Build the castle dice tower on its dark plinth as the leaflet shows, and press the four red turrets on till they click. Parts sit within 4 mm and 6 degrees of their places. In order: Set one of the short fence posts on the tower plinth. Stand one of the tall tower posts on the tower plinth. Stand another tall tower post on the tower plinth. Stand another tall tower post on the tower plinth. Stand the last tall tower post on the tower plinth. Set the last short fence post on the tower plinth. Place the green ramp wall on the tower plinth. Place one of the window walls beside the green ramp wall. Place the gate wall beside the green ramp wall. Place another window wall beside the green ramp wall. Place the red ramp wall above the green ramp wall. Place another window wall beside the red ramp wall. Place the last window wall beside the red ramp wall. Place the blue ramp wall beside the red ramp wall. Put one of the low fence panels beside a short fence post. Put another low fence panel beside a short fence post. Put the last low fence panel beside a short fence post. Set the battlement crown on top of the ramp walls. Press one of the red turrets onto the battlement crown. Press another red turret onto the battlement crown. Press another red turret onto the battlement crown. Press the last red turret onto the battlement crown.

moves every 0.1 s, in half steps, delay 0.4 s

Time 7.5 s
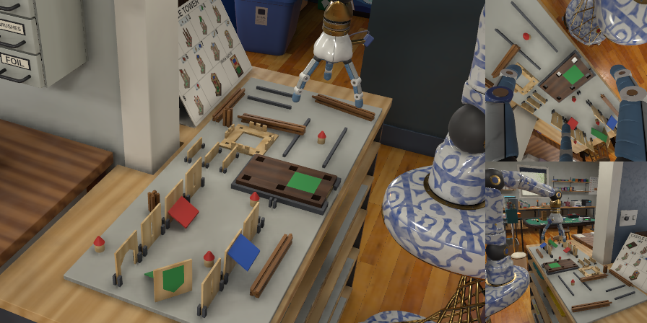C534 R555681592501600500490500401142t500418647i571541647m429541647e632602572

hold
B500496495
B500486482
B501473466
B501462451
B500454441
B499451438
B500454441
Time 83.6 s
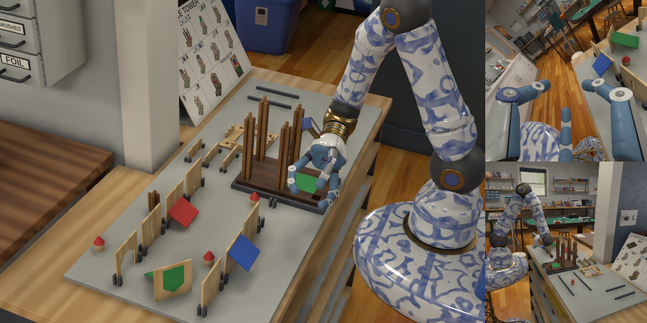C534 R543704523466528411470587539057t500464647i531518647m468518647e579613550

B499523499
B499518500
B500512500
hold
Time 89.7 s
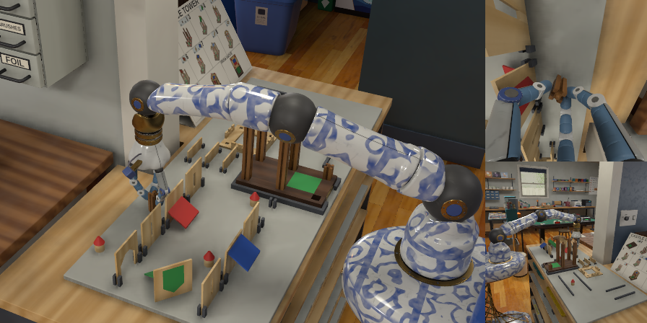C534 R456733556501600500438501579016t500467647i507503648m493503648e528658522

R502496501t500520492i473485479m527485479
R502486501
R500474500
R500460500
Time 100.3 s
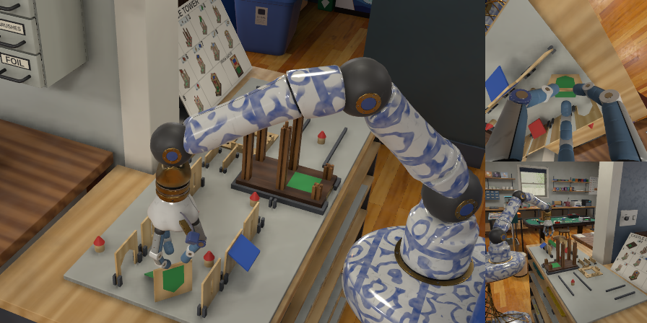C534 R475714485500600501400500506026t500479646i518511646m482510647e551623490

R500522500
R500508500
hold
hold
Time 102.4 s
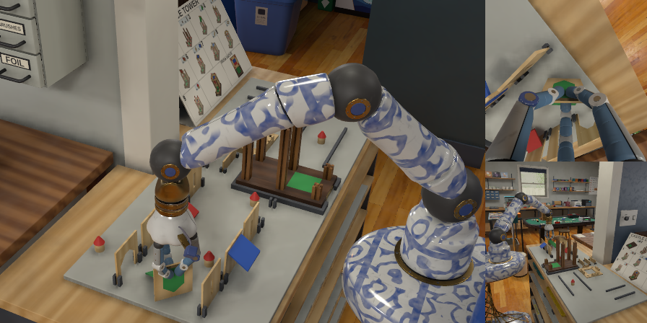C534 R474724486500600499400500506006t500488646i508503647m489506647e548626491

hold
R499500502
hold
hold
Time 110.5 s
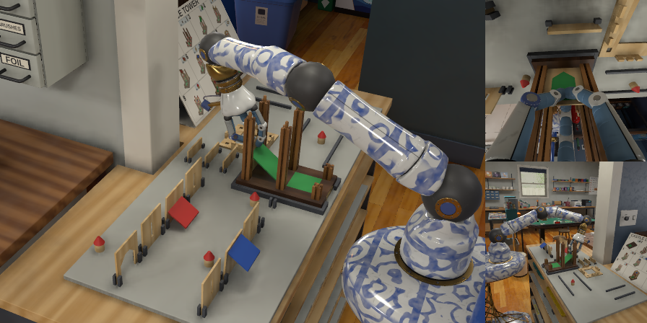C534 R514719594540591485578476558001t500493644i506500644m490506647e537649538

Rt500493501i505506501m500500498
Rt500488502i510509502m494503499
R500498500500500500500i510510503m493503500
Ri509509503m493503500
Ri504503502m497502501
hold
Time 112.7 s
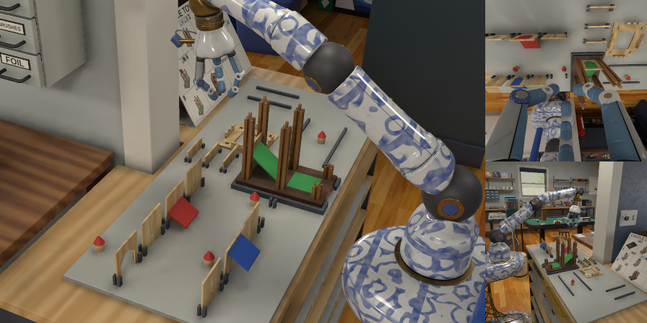C534 R492673572518598494580489559026t500479646i518511647m482511646e544634529

R435546409502500511500
R440564417502500507500e483516445
R447578428501500504500e479526452
R456592440
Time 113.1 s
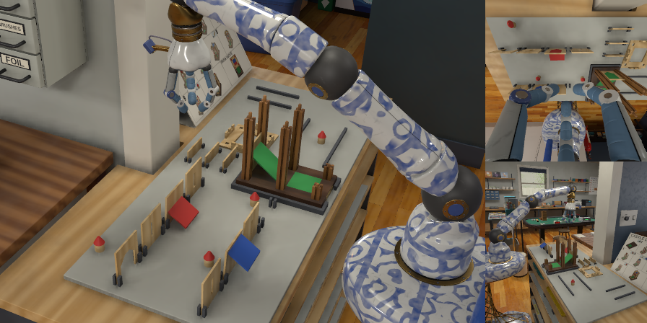C534 R477672552506600498580496560026t500479646i518511647m482511646e543631516

R466604454
R474610465
R483604477
R491588488
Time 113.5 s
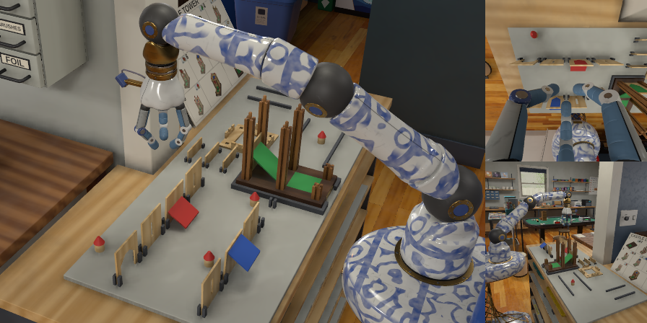C534 R464684534501600500580499560026t500479646i518511647m482511646e539635505

R498558495
R501526498
hold
hold
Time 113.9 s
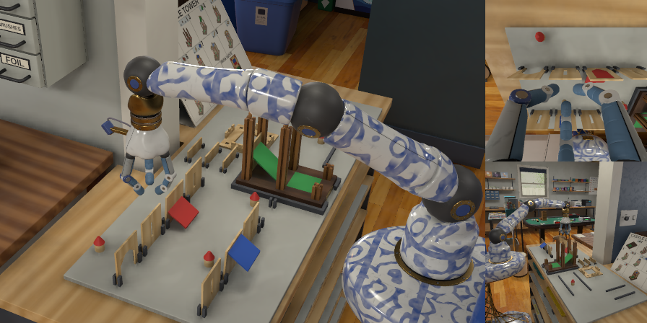C534 R459707526501600500580499560026t500479646i518511647m482511646e535641499

hold
hold
R501518504
R502538507501500503500
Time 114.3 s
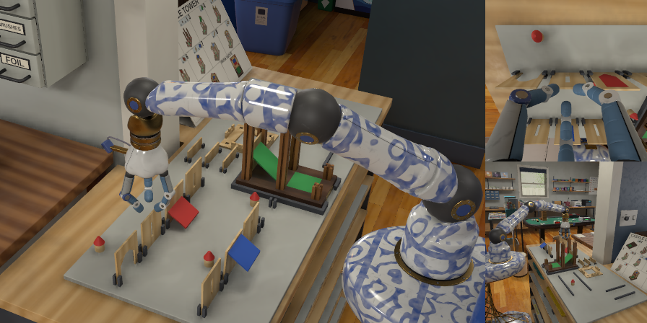C534 R458715526501600500580499560026t500479646i518511647m482511646e534642498

R501544504
R499534502
R500520500
hold
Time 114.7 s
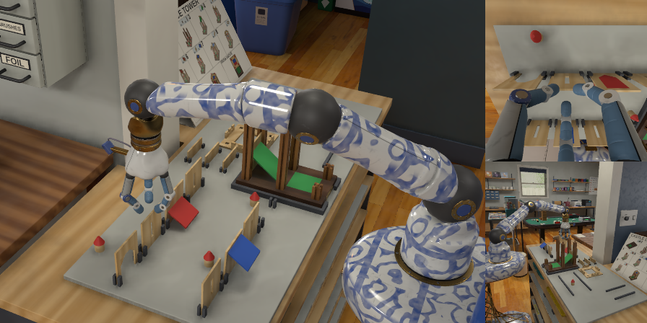C534 R458717526500600500580500560026t500479646i518511647m482511646e534642498

hold
hold
Rt500502500i497498500m502499500
R502500501t500504500i495497500m504498500
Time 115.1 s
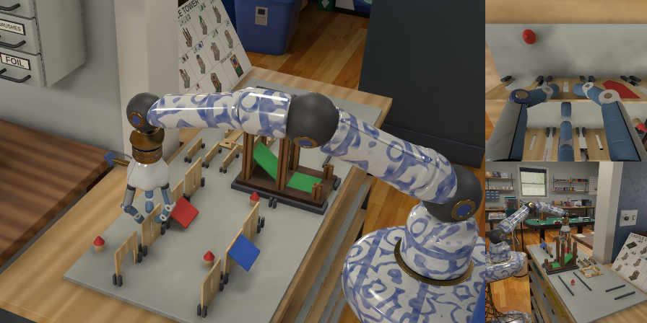C534 R459724527500600500580500560026t500479646i518511647m482511646e533644497

Rt500504500
Rt500504500i495497500m504498500
Rt500504500i495497500m504497500
Rt500504500i495497500m504497500
Rt500504500i495497499m504497500
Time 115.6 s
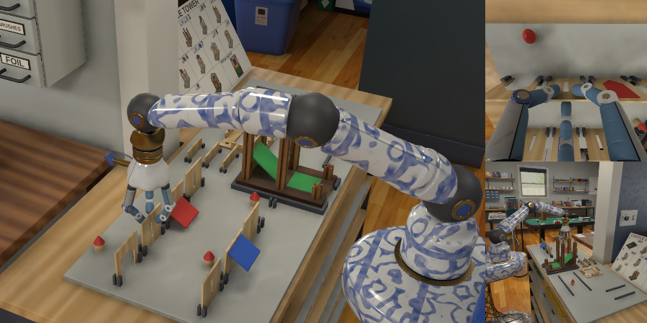C534 R459724527500600501580500560021t500481646i515509647m484510646e533644497

Rt500504500i495497499m504498500
Rt500504500i495497500m505498500
Rt500504500i499500500m500500499
Rt500505500i500501499m500500499
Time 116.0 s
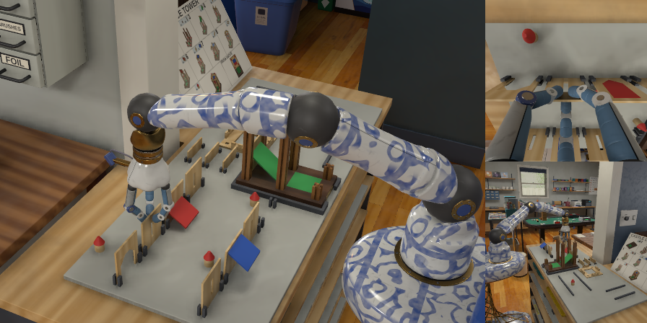C534 R459723527500600501580500560010t500486646i510506647m488507647e533643497

R502498501t500505500
R502486501t500501500i497499499m503498499
R500474500t500507495i487492493m514492492
R500460500t500516489i477486484m524486484
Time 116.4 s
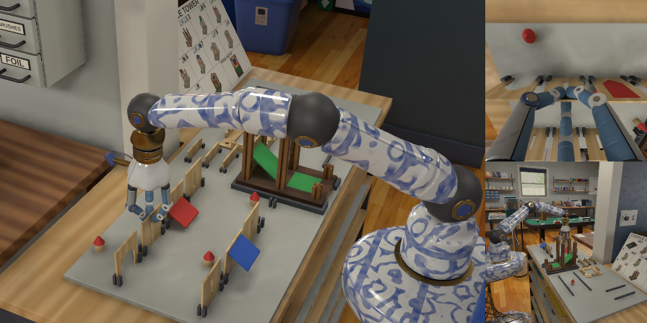C534 R459723527500600501580500560005t500490647i508504647m489506647e533643497

R502452501t500522485i472484477m529483478
R502466501t500521486
R500488500
hold
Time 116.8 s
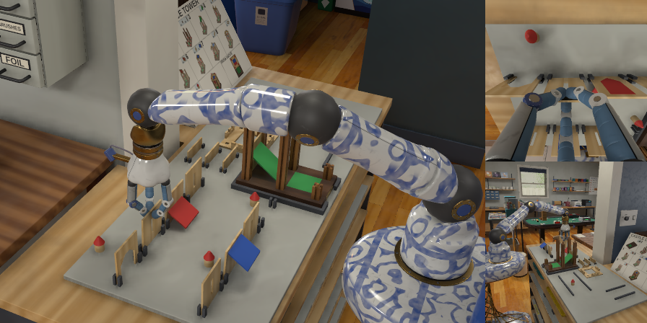C534 R459720527500600501580500560002t500492646i506503646m490506646e534643497

R500500500
hold
hold
R496482524500492500500
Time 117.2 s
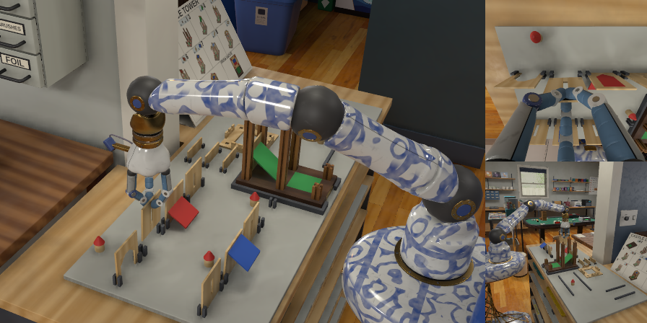C534 R459714527500600501580500560000t500493646i505502646m491505646e535641498

R494464553501482498500
R498448576499470497500
R510436586499460497500
R525428590499452497500
R539428586499448496500
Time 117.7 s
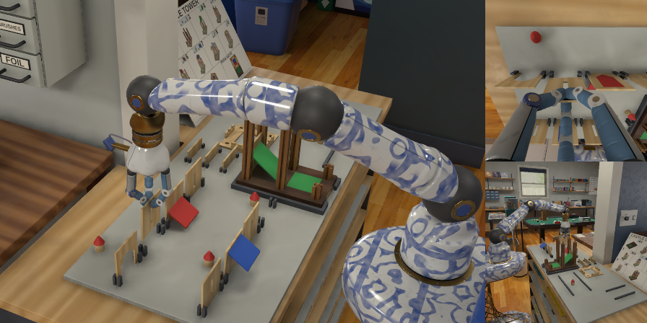C534 R459713528500600501579500561000t500493646i505502646m491505646e535641499

R552430580499444496500
R563434573499440496500
R574436567499438496500
R583438559498436495500
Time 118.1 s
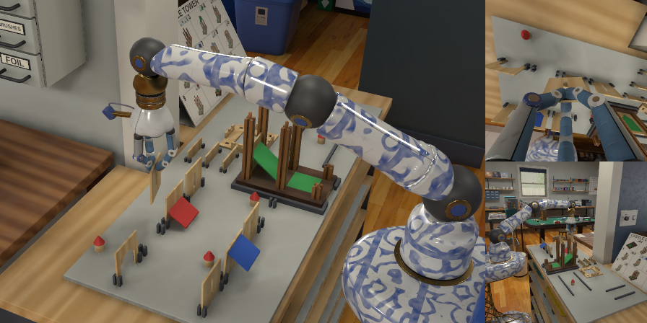C534 R460700545501600500559499580000t500493646i505502646m491505646e534642513

R589442553498436495500e549446507
R594446546498438495500e553446500
R598450539496442494500e560446498
R604454535496444494500e565446498
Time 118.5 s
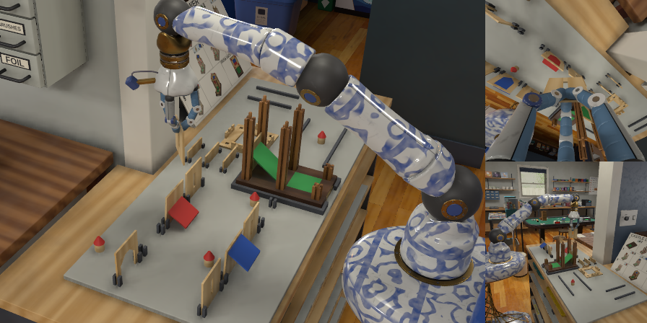C534 R473686561504600500520499598000t500493646i505502646m491505646e541635521

R608460530497450497500
R606468523497456497500
R592482516498466495500
R571496510498478495500
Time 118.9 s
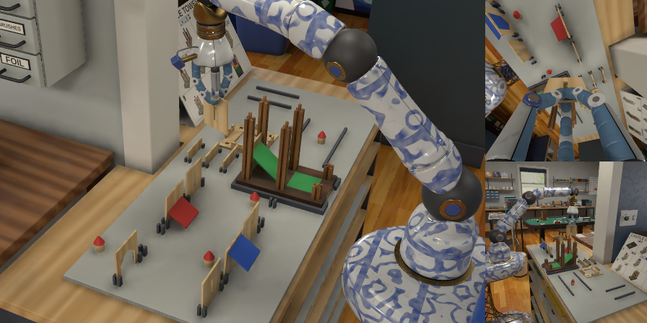C534 R493675571506600499476502597000t500493646i505502646m491505646e553623522

R538502505499490497500
hold
hold
R500500500501500498500
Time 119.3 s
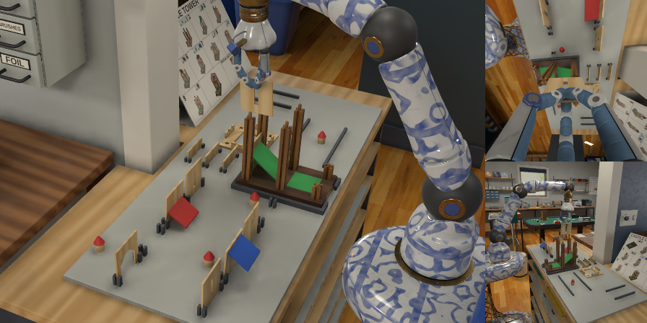C534 R514668576508600499446505584000t500493646i505502646m491505646e568612520

hold
hold
hold
R499508504
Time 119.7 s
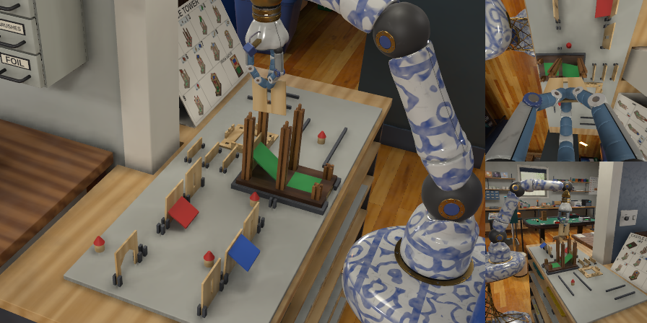C534 R519668577509600499442506582000t500493646i505502646m491505646e571610519

R498516506499500497500
R499522504
R499524502
hold
R500504500
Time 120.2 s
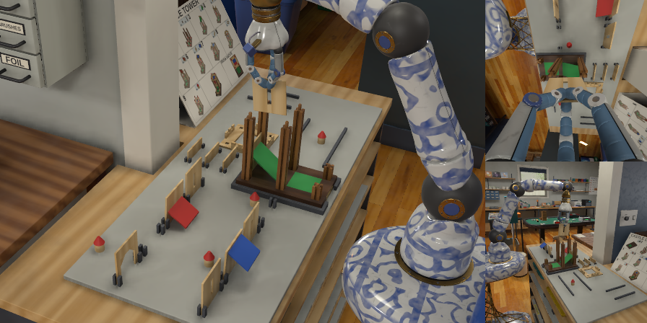C534 R519669577510600499442506581000t500493646i505502646m491505646e571611519

R500500500
hold
hold
hold
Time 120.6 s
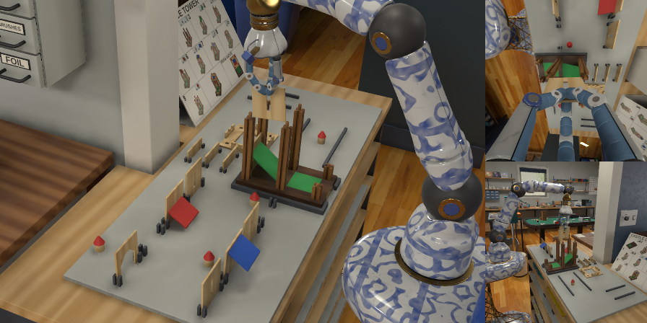C534 R519673577511599498442507581000t500493646i505502646m491505646e569611520

R500500500499500502500
R498502499
R498506499
R498510499
R499510502
R497508501
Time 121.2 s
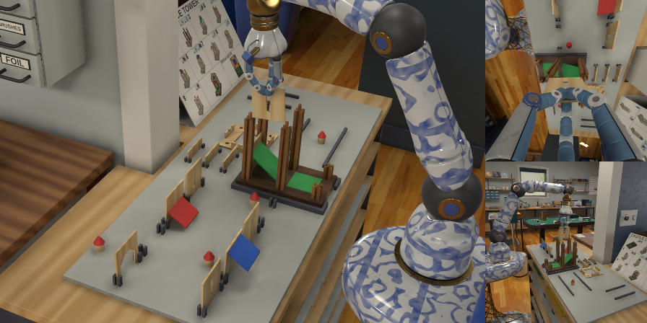C534 R519673577510599498442507581000t500493646i505502646m491505646e570611520

R497508501
R500510500
R502510501
R503508499
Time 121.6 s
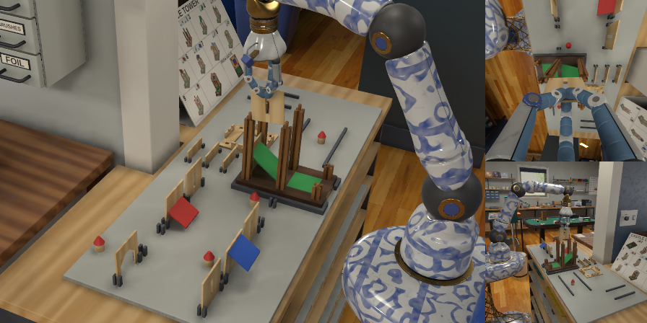C534 R519675578510599498442507581000t500493646i505502646m491505646e569611520

R501504498
hold
hold
R507514498505500510500
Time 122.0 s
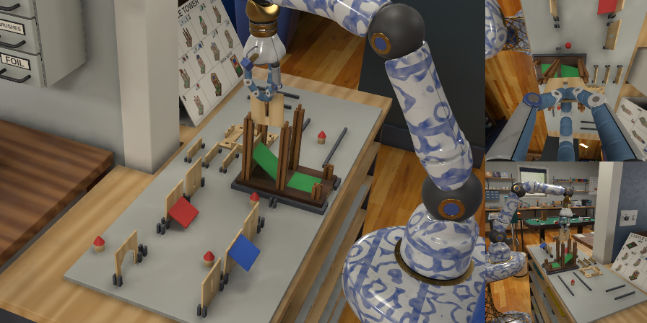C534 R519677578510599498442507581000t500493646i505502646m491505646e569611520

R515530495508500518500
R515542493510500514500
R506550496511500504500
R496554499516500497500
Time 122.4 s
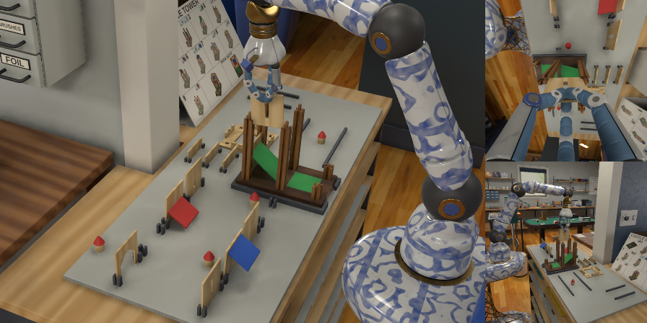C534 R519678577509600499442506581000t500493646i505502646m491505646e569611520

R497552497520500492500
R499552497522500491500
R497554497523500489500m527484478
R497556497525500490500
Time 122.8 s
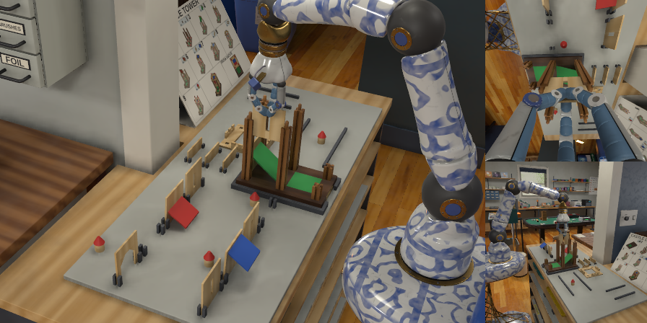C534 R521688577502600506442496581000t500493646i505502646m491505646e576608516

R497556497524500492500
R499556497520500492500
R498554499515500493500
R499554502m529484477
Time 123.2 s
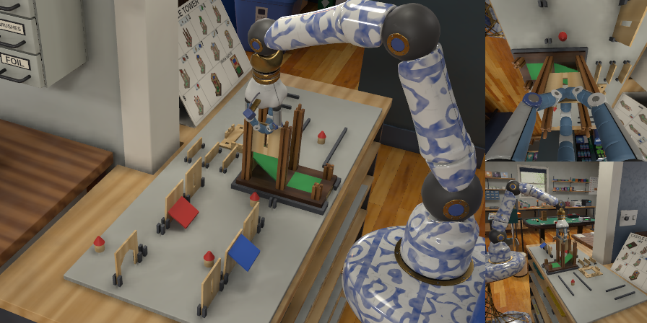C534 R521699576509597522441487580000t500493646i506501646m490505646e573608513

R499552502
R499540502
R500526500
R502512501
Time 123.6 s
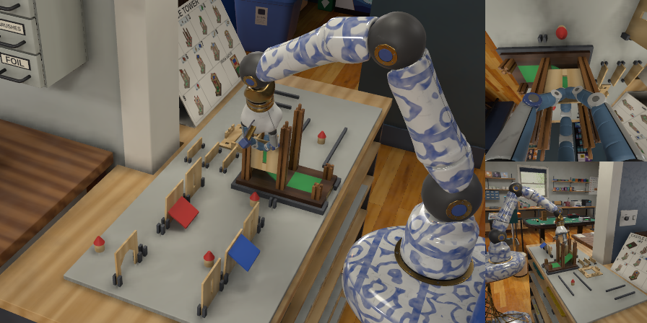C534 R520711576514593534440480578001t500493646i506501646m489506647e567611510

R501504503503500499500
R499502502
R499502502
hold
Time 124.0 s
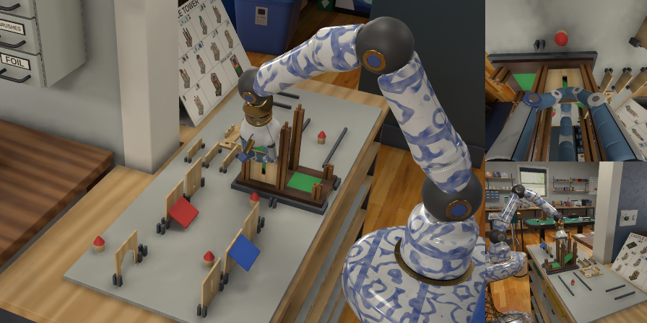C534 R520718576514593534440480578001t500493646i506501645m489506647e563614510

Rm529484477
Rt500513491i481491486m522488484
R499500502t500499498i497501496m507496494
Rt500489501i509508501m496503499
Rt500489502i510509502m494504500
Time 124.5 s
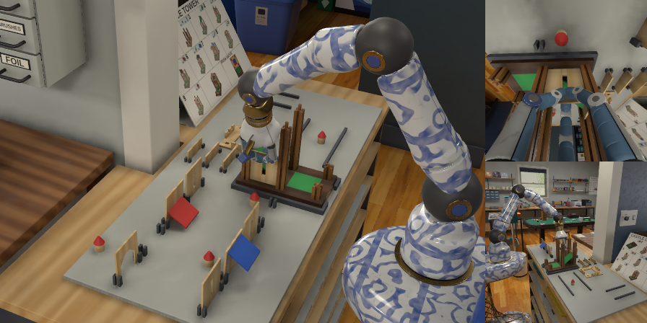C534 R521718576514593535440480578001t500493646i506501645m489506647e562614510

Rt500491502i510509503m493504500
hold
Ri502502500m499501500
hold
Ri500499500
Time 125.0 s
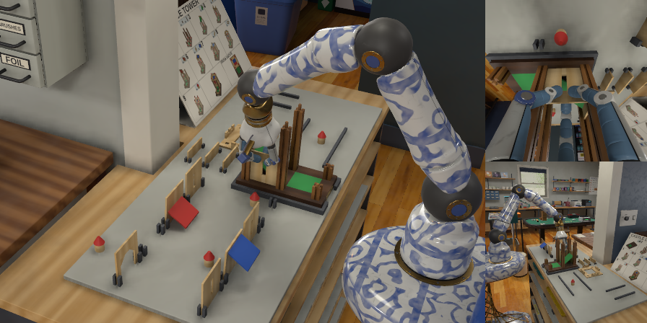C534 R521718576514593535440480578016t500483646i513507646m486508646e562614510

R498490495t500498500i502500500m499500500
R494466487
R482442472i501501500
R466432452
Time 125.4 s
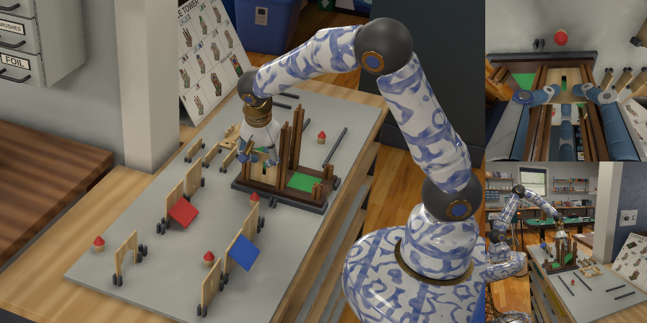C534 R520718576514592535440480578023t500481647i517510646m483510646e562614510

R447440434500500500500
R432458423e486508467
R423476417498498499500
R420488416495488496500
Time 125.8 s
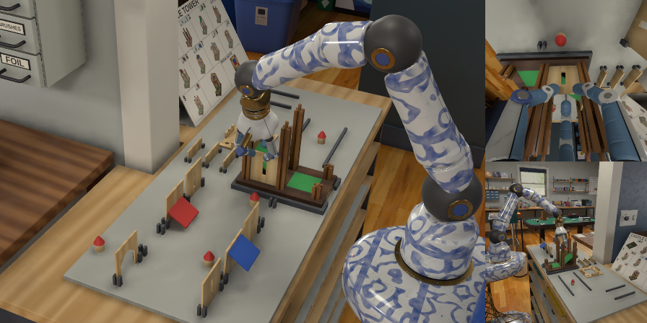C534 R518710572514592535440480578026t500479647i518510647m482510646e565612508

R421494417490474492500
R421500417483456490500
R421504417479440488500
R421508419475428487500
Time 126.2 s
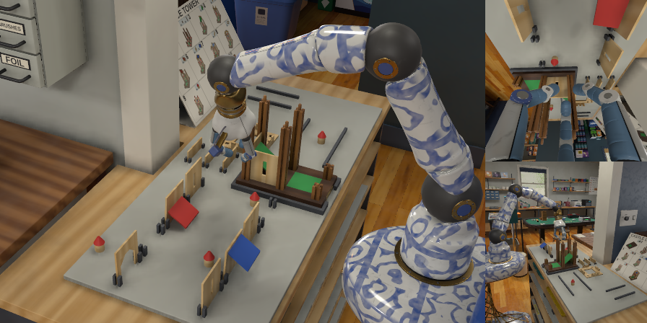C534 R503702556514593535439480577026t500479647i518510647m482510646e564613502

R422510421472422488500
R423514424474418491500
R423516424475416493500
R424518422476416496500
